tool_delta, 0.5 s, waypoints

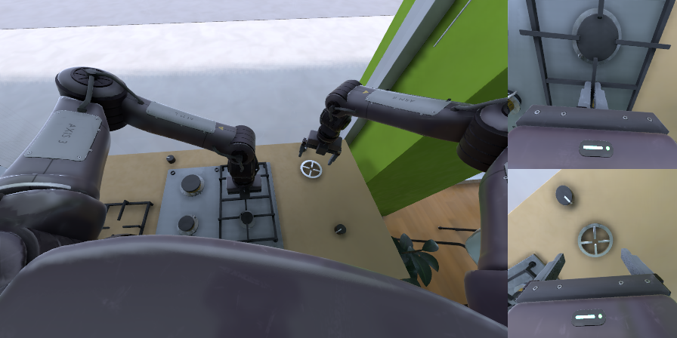R 248 577 409, -1 100 0, 94 1 -34, 108. L -33 611 258, 0 100 0, 100 0 9, 6. Base. Head 10 58. Camera 1533, 0 85 52, 100 0 0

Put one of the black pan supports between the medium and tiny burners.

R500500500 L501500505500500500520 B500500500 E500500
